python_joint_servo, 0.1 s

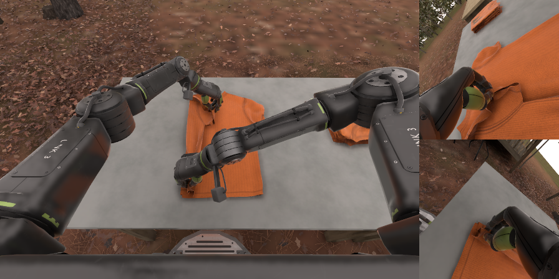R joints 87 20 -116 117 59 -33 25, 304 60 33, -2 0 -100, 7 100 -1, 0, tips 17 45 122, 21 59 126, 3 54 125, -13 50 121, -28 51 110. L joints 75 2 -87 28 117 -57 -68, 622 -10 34, 1 -4 -100, -19 98 -4, 0, tips 15 -51 120, 20 -60 126, 3 -58 124, -12 -53 122, -27 -55 109. Torso joints 394. Base. Head 0 55. Camera 96 -1 572, 57 0 -82, 0 -100 0
right.servo_j([1.513, 0.353, -2.024, 2.043, 1.024, -0.570, 0.441])
right.gripper.move(0.000)
right.move_thumb(0.017, 0.045, 0.122)
right.move_index(0.021, 0.059, 0.126)
right.move_middle(0.003, 0.054, 0.125)
right.move_ring(-0.013, 0.050, 0.121)
right.move_little(-0.028, 0.051, 0.110)
left.servo_j([1.308, 0.043, -1.512, 0.491, 2.046, -1.003, -1.181])
left.gripper.move(0.000)
left.move_thumb(0.015, -0.051, 0.120)
left.move_index(0.020, -0.060, 0.126)
left.move_middle(0.003, -0.058, 0.124)
left.move_ring(-0.012, -0.053, 0.122)
left.move_little(-0.027, -0.055, 0.109)
torso.move(0.394)
base.move(0.000, 0.000, 0.000)
head.move(0.000, 0.958)

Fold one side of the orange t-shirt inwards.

right.servo_j([1.516, 0.353, -2.024, 2.045, 1.027, -0.571, 0.440])
right.move_thumb(0.020, 0.076, 0.104)
right.move_index(0.020, 0.034, 0.115)
right.move_middle(0.004, 0.044, 0.120)
right.move_little(-0.028, 0.052, 0.110)
left.servo_j([1.300, 0.042, -1.496, 0.493, 2.055, -0.986, -1.189])
left.move_thumb(0.020, -0.075, 0.104)
left.move_index(0.020, -0.036, 0.115)
left.move_middle(0.004, -0.048, 0.120)
left.move_little(-0.028, -0.055, 0.109)
